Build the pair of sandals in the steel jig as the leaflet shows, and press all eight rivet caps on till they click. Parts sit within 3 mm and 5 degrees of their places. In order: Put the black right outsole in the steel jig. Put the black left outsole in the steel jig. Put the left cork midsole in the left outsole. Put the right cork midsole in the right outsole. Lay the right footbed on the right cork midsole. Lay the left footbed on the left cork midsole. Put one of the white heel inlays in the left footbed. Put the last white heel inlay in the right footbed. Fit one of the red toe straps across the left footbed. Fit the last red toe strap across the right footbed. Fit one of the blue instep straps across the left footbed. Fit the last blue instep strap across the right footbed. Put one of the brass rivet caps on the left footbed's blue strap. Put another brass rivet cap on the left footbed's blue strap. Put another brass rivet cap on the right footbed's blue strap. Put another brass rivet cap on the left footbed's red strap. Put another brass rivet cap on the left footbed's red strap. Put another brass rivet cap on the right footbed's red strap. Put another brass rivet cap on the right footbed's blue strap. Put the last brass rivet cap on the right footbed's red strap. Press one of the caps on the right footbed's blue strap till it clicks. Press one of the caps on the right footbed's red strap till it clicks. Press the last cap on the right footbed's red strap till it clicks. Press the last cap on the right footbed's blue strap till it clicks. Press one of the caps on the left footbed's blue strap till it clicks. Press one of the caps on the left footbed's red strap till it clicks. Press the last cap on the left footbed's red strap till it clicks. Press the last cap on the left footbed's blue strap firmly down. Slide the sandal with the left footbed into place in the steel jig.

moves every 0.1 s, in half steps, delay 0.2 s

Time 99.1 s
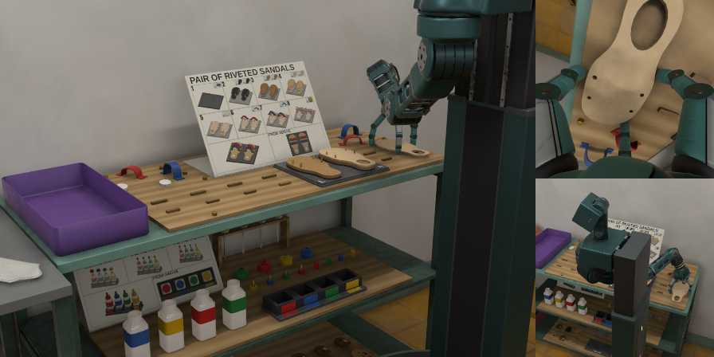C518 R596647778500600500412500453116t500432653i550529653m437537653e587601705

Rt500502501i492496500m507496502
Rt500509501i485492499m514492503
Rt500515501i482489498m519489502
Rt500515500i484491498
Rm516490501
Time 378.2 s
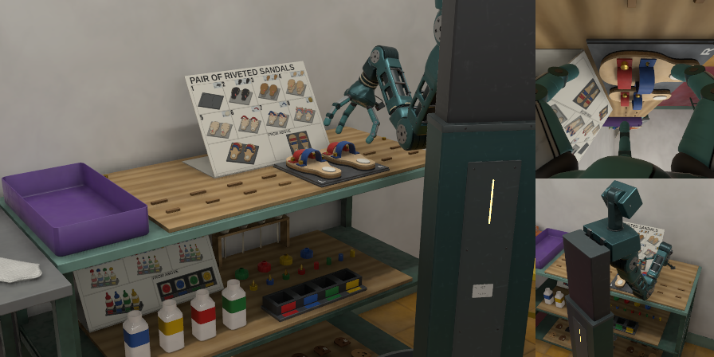C518 R555630756457586472511474404123t500431650i558533650m436537653e596618707

R550508564504550488500i489494501m510494500
R558510572504556490500i490494497m510494500
R559510575505560491500t500503499i490494492m510494500
R560510577504560494500t500508499i490494487m510494500
R560510577505562496500t500510499i490494487m510494498
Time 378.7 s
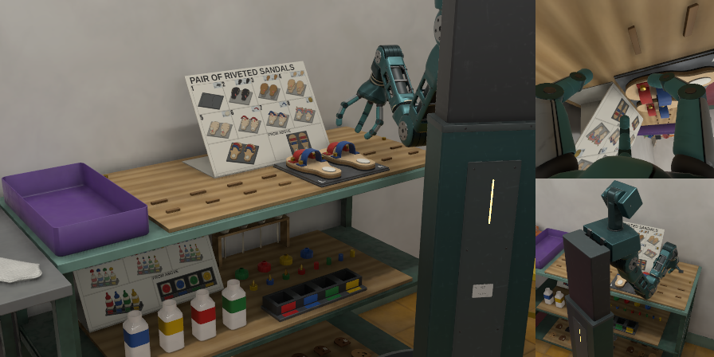C518 R567632773458590493466477409087t500441653i536521649m452527653e599616710

R560512577506562498500t500510500i490494492m510494494
R559512575505560502500t500512495i491495496m510494489
R559512575505560507500t500512492m511494486
R559512575506560508500t500511489i495497500m510494490
R553522567506554510500t500512489i496498500m509495495
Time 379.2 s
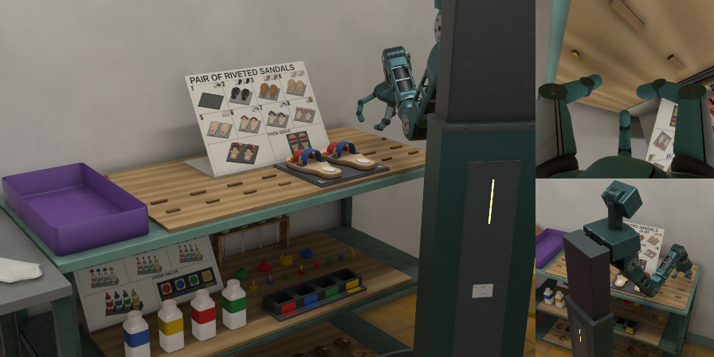C518 R585635796460589521420478443047t500461646i521512636m472516639e602613716

R545534557506544510500t500510493i496498500m508495499
R528540536505528507500t500507497m505497500
R511534517503514503500t500505499m504497500
R503520503t500505499m504498500
Rt500504500
